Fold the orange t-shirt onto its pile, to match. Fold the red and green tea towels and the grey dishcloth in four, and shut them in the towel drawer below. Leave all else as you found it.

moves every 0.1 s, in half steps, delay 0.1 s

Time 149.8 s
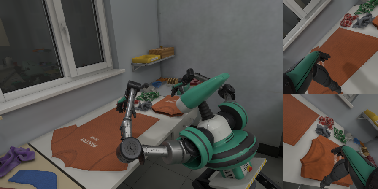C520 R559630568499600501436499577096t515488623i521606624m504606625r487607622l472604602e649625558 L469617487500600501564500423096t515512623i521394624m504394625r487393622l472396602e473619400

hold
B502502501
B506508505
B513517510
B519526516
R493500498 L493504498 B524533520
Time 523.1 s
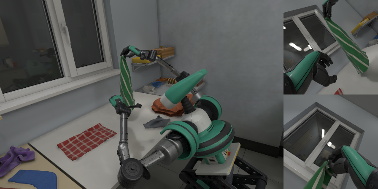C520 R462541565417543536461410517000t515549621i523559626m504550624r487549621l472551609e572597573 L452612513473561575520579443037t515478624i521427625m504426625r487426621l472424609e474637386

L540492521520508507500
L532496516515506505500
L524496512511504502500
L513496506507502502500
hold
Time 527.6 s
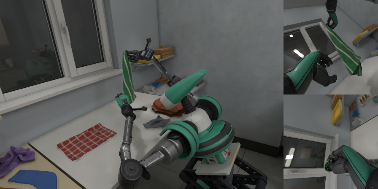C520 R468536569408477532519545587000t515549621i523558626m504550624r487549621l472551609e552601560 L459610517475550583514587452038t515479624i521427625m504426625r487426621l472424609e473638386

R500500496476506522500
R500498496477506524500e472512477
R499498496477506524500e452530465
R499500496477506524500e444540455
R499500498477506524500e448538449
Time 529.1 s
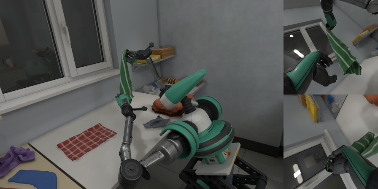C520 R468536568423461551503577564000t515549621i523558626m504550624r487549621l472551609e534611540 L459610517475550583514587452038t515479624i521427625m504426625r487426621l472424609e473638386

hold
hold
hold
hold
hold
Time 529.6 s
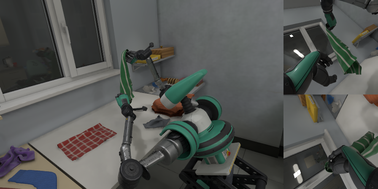C520 R468536568423461551503577564000t515549621i523558626m504550624r487549621l472551609e534611540 L459610517475550583514587452038t515479624i521427625m504426625r487426621l472424609e473638386

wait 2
R504494499 L502494499
R507480495e498488479 L503482497e504488499
R508464493501500502500e500474468 L505466496501500502500e506474498
R511448489e504458466 L506450493e507460497
R509444495e509450469 L507446495e503462503
R504442499501500502500e512444470 L502444499500500500500e502464506
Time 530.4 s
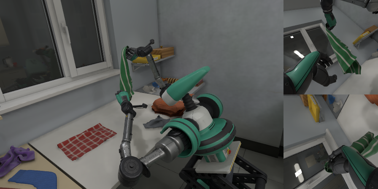C520 R470528567424460550502577564000t515549621i523558626m504550624r487549621l472551609e536603534 L460602516474549583513587453038t515479624i521427625m504426625r487426621l472424609e474631386

R500454500e511454479 L500454500e504466505
R500462500e511458483 L500460500e507466502
R502460499e512454487 L502458499e509462501
R502456499e515450488 L502456499e509458501
R500458500e515450488 L500458500e509460501
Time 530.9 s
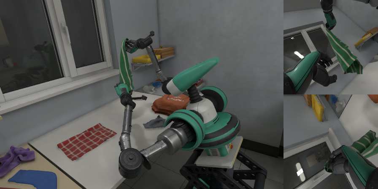C520 R470515566424459550502576564000t515549621i523558626m504550624r487549621l472551609e539590529 L460590516475549583513587453038t515479624i521427625m504426625r487426621l472424609e476622387

R499462503e515452488 L499462503500500500500e510462503
R498460501e515450488 L499458503e510460503
R499456503e517446487 L498456501e510460503
R499458503499500498500e515446488 L500458500e510462503
R497462503e515450488 L498462501e508466505
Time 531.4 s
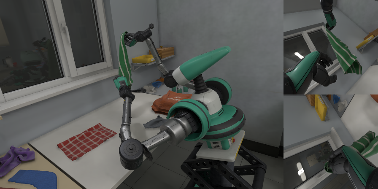C520 R470504567424459550502577564000t515549621i523558626m504550624r487549621l472551609e543577526 L460579516475549584513587453038t515479624i521427625m504426625r487426621l472424609e478611388

R493468505497500499500e513454491 L499466503499500498500e508470505
R493476505e510464494 L497474503e510474505
R495486504e507478495 L497486503497500499500e510484505
R497500503 L499498503e505498502
R497506503499500498500 Le500506504
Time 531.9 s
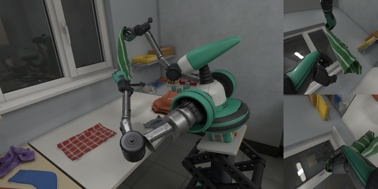C520 R468498568423461551502577563000t515549621i523558626m504550624r487549621l472551609e545570524 L459572517475550583514587452038t515479624i521427625m504426625r487426621l472424609e480606389

hold
hold
L501494497
hold
hold
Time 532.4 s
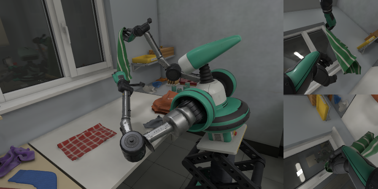C520 R468499568423461551503577563000t515549621i523558626m504550624r487549621l472551609e545570525 L459573517475550583514587452038t515479624i521427625m504426625r487426621l472424609e480607389

hold
hold
hold
R502496499
hold
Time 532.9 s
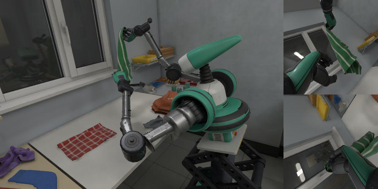C520 R468499568423461551503577563000t515549621i523558626m504550624r487549621l472551609e545570525 L459573517475550583514587452038t515479624i521427625m504426625r487426621l472424609e480607389

hold
hold
hold
hold
hold
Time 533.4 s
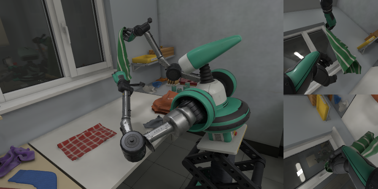C520 R468499568423461551503577563000t515549621i523558626m504550624r487549621l472551609e545570525 L459573517475550583514587452038t515479624i521427625m504426625r487426621l472424609e480607389

hold
hold
hold
hold
hold
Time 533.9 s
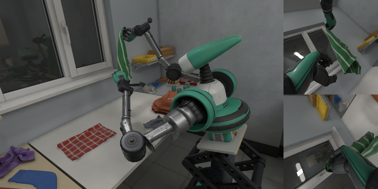C520 R468498568423461551503577563000t515549621i523558626m504550624r487549621l472551609e545570525 L459573517475550583514587452038t515479624i521427625m504426625r487426621l472424609e480607389

hold
hold
hold
hold
hold
